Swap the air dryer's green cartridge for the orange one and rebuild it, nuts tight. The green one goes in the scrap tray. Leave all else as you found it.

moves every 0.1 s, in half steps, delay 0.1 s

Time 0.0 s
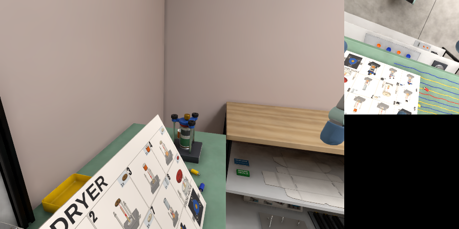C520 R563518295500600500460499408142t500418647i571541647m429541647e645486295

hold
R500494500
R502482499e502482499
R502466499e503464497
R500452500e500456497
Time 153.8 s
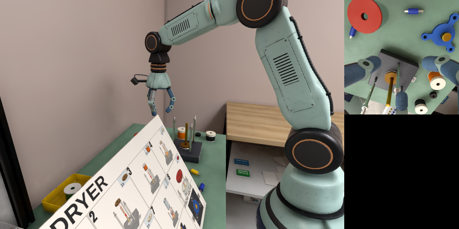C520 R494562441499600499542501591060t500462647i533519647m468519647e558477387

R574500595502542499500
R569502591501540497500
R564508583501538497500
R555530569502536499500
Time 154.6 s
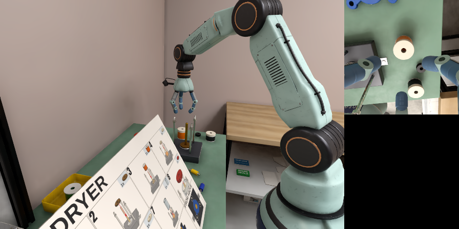C520 R516575470500600499580501561060t500462647i533519647m468519647e560482401

R503580501
R500562500503500501500
R499544498
R501522497
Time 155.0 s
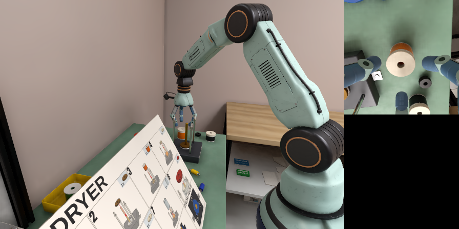C520 R517591471500600500581500558060t500462647i533519647m468519647e557486406

hold
hold
hold
R499514498
R499530498
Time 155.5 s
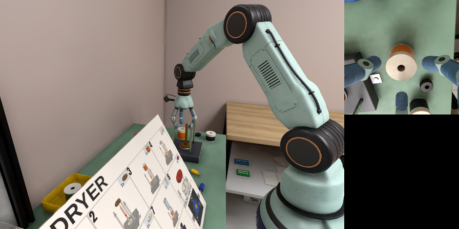C520 R517592470500600500581500559060t500462647i533519647m468519647e556486406

R500538500
R500534500
R500520500
R500506500
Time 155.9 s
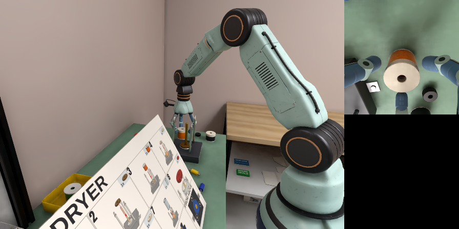C520 R516600470500600500581500559060t500462647i533519647m468519647e555489409

hold
Rt500506500i495497500m505497500
Rt500504500i498498500m502499500
Rt500504499i494496498m506496498
Rt500504500i496498500m504497500
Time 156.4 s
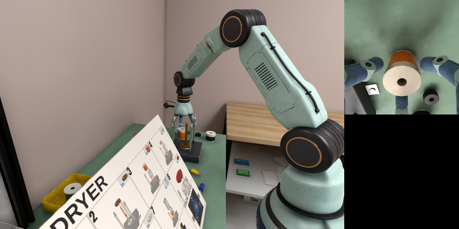C520 R516600470500600500581500559053t500466646i530517646m470517647e554489409

Rt500504500i497498500m504498500
Rt500504501i498499501m503498501
Rt500504500i497498500m504498500
Rt500504500i496498500
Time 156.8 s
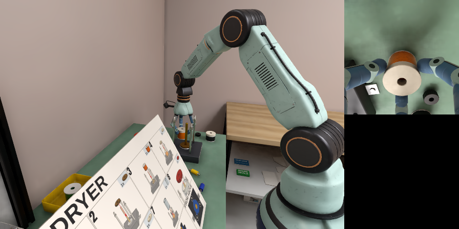C520 R516600470500600500581500559044t500471647i526515646m474515647e554489409

Rt500502499i497498499m503498499
Rt500505498i493496497m507496497
Rt500508496i489494495m512493495
Rt500508497i490494496
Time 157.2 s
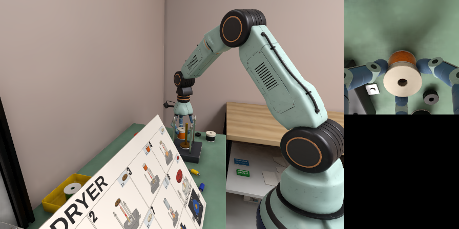C520 R516600470500600500581500559041t500472646i525514646m476514646e554489409

Rm511494496
hold
hold
R500484500
R500464500
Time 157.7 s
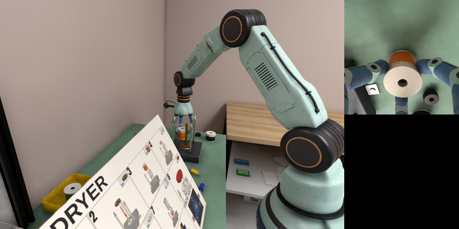C520 R516600470500600500581500559040t500473646i525514646m476514646e555489408

R500440500
R500422500
R500414500
R500412500
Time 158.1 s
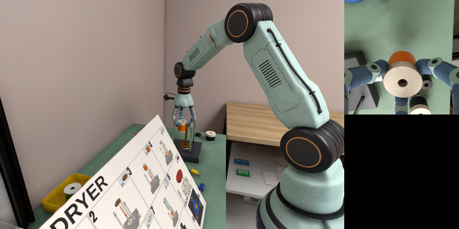C520 R517586470500600500581500559040t500473646i525514646m476514646e558484403

R500408496497498499500
R499408487497494499500
R501410471500492500500
R504420453500490500500
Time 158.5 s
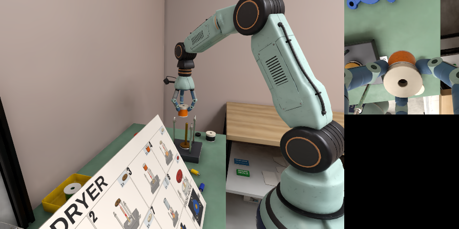C520 R517568469500600499580501560040t500473646i525514646m476514646e561480399

R504448427499488498500
R506476407499488498500
R505492395500490500500
R507498394500490500500
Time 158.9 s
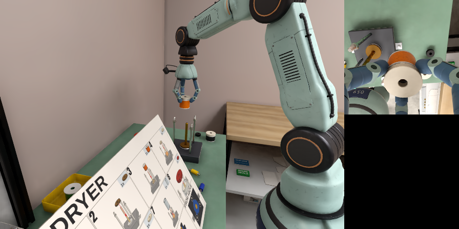C520 R517556454500600500574500567040t500473646i525514646m476514646e568473386

R506512416497490499500
R503526441497494499500
R500534469
R500532488i490496497m510494496
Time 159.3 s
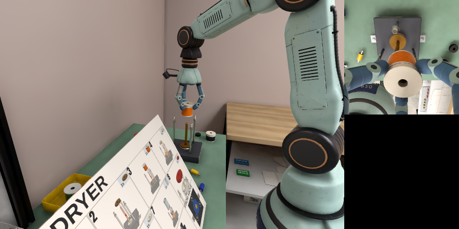C520 R519559435500600500570500571040t500473646i525514646m476514646e575469375

R502522499
hold
R500500500
hold
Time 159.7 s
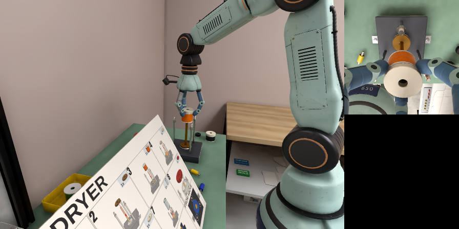C520 R519563434500600500570500572040t500473646i525515646m476514646e574470375

hold
R500506500
R499514498
R499518498
R500516500
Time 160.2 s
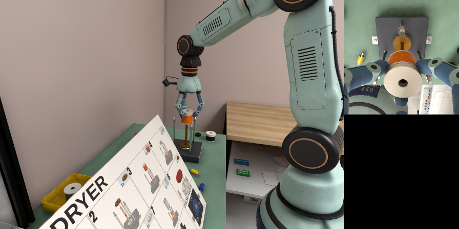C520 R518566433500600500570500572040t500473646i525515646m476514646e574470376

hold
R500502500
hold
hold
R500514500
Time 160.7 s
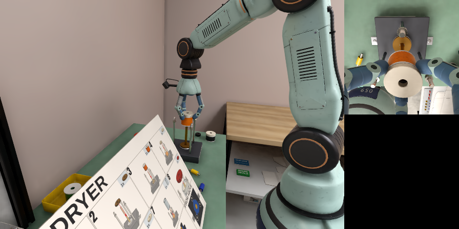C520 R519567433500600500570500572040t500473646i525515646m476514646e573470376

R500526500
R500536500
R500540500
R499542498
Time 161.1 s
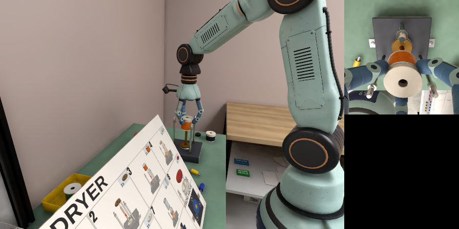C520 R518574434500600500570500571040t500473646i525515646m476514646e571471378

R501542497
R502542499
R500542500i490494496
R500540500
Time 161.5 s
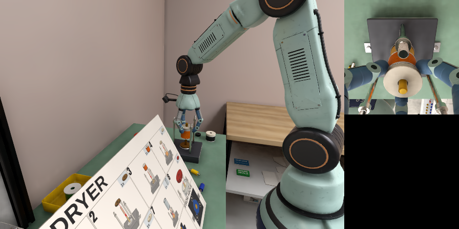C520 R518584433500600500570500571040t500473646i525515646m476514646e568472381

R500538500
R499530498
R499520498
hold
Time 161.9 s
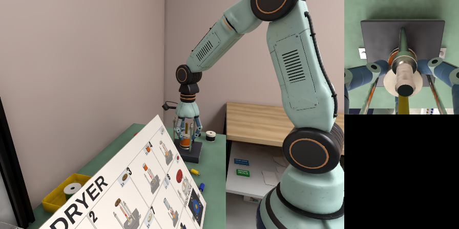C520 R518590433500600500570500571040t500473646i525514646m476514646e565474384

R500502500
hold
hold
Rt500503499i495497498m505497498
Rt500501500i500500501m501500500
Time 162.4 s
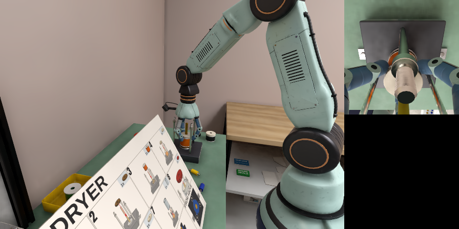C520 R518590433500600500570500571040t500473646i525514646m476514646e565474384

Rt500498500i502501500m498501500
Rt500496500i503502500m497502500
Rt500491500i507504500m492504500
Rt500492500i507504500m493504500
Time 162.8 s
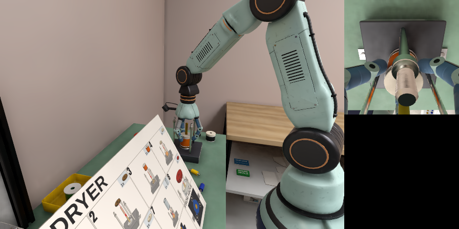C520 R518591433500600500570500571049t500468646i529517646m472516646e565474384

R500500500i504502500
hold
hold
hold
R500484500
